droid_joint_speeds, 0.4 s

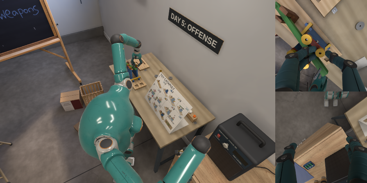R joints 110 73 -66 98 111 -105 -36, 453 -239 339, 0 0 -100, 0 100 0, 126, tips 0 -75 146, 12 74 147, -12 74 147. L joints 46 143 -97 96 -37 53 -68, 69 699 177, -4 1 -100, 98 -18 -4, 22, tips 0 19 146, 12 -20 147, -12 -20 146. Torso joints 463. Base. Camera 242 -544 1204, -9 66 -75, 99 12 -1

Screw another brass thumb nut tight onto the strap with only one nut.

[0.00, 0.00, 0.00, 0.00, 0.00, 0.00, 0.00, 0.00, 0.000, 0.000, 0.000, 0.000, 0.000, 0.000, 0.000, 0.000, 0.000, 0.33, 0.07, -0.10, 0.07, -0.32, 0.05, -1.24, 0.98, 0.000, -0.019, -0.010, 0.000, 0.011, -0.006, 0.000, 0.007, -0.005, 0.000, 0.000, 0.000, 0.000]
